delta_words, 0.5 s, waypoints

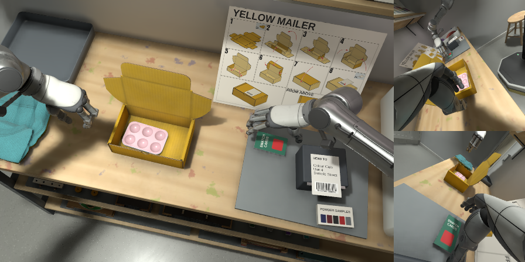R 237 900 423, 0 100 0, -96 0 28, 104, tips 8 -18 129, 25 122 130, 6 121 131, -11 122 127. L -291 801 416, 0 100 0, -100 0 5, 29, tips 15 -28 134, 26 -73 136, 7 -73 135, -10 -44 71. Base. Camera 969, 2 90 44, 100 -2 0

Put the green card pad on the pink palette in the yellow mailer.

R down 32 near 1 ccw 1t501506502i500489505m500491504r500491505 L right 0 close 1t500500500r500500500 B500500500
